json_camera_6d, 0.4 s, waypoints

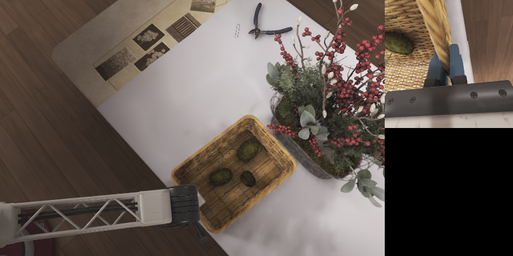R -5 244 988, 12 24 96, -78 62 -5, 8. Camera 1124, -5 -33 -94
{"arm": {"position": [-0.005, 0.244, 0.988], "rotation": [0.608, 0.748, -0.266, -0.784, 0.618, -0.053], "gripper": 0.008}}

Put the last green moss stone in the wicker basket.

{"arm": {"position": [0.076, 0.327, 0.954], "rotation": [0.629, 0.733, -0.260, -0.767, 0.639, -0.054], "gripper": 0.000}}
